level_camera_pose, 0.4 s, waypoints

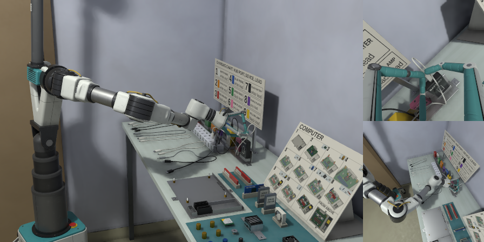R 333 668 1853, 90 44 4, -38 82 -44, 2, tips 0 -3 165, 12 2 168, -7 1 167. Base. Camera 796, 0 31 95, 100 -1 0
R583667713590544504462582456002t500500500i500500500m500500500 B500500500

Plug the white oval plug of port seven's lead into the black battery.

R582670713588547502459579455000t500501500i491499496m506499496
